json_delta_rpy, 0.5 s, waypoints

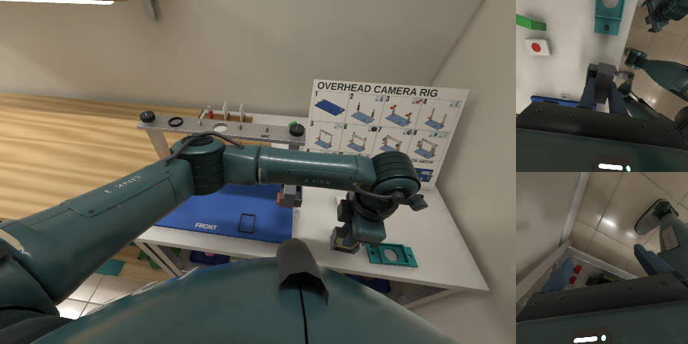R 137 -355 429, 0 -1 -100, -66 76 -1, 110. L 342 -159 873, 0 0 -100, -100 6 0, 23. Base. Head 9 49. Camera 107 11 1327, 65 10 -75, 15 -99 0

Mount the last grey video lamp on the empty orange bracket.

{"right": {"position": {"x": 0.2, "y": -0.2, "z": 0.2}, "rotation": {"roll": 0.0, "pitch": 0.0, "yaw": -0.1}}, "left": {"position": {"x": -21.6, "y": 176.3, "z": 70.4}, "rotation": {"roll": 0.1, "pitch": -0.1, "yaw": 32.6}, "grip": 0.00}, "head": {"pan": 0.1, "tilt": 0.0}}
